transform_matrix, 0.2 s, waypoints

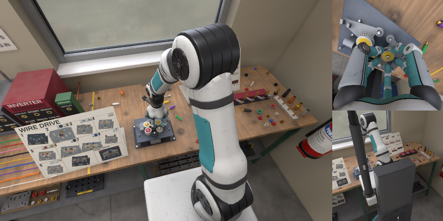R 498 103 964, 0 0 -100, -37 -93 0, 41, tips 0 -28 146, 27 -9 147, 17 23 147, -17 23 146, -27 -9 147. Base. Camera 15 171 1701, 59 -14 -80, -23 -97 0
matrix: 0.930 -0.368 -0.001 0.498 -0.368 -0.930 0.003 0.103 -0.002 -0.003 -1.000 0.964; gripper: 0.041; thumb: 0.000 -0.028 0.146; index: 0.027 -0.009 0.147; middle: 0.017 0.023 0.147; ring: -0.017 0.023 0.146; little: -0.027 -0.009 0.147
base: 0.000 0.000 0.000

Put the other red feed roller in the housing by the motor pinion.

matrix: 0.939 -0.343 -0.002 0.497 -0.343 -0.939 0.002 0.102 -0.002 -0.001 -1.000 0.984; gripper: 0.053; thumb: 0.000 -0.035 0.146; index: 0.034 -0.011 0.147; middle: 0.021 0.029 0.147; ring: -0.021 0.029 0.146; little: -0.034 -0.011 0.146
